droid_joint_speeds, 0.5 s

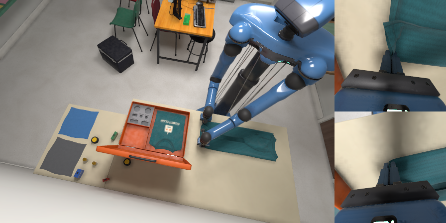R joints -19 -9 104 5 -95 -6, 354 -103 15, -3 8 -100, -42 90 9, 7. L joints -27 35 44 -3 -83 53, 554 -13 16, -3 8 -100, -43 90 8, 7. Torso joints 748. Base. Camera 1043 -114 1377, -38 -21 -90, -58 81 5

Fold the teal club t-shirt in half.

[-0.01, 0.00, 0.01, 0.00, -0.01, 0.01, 0.93, 0.00, -0.01, 0.03, 0.00, -0.02, 0.00, 0.93, 0.000, 0.000, 0.000, 0.000]
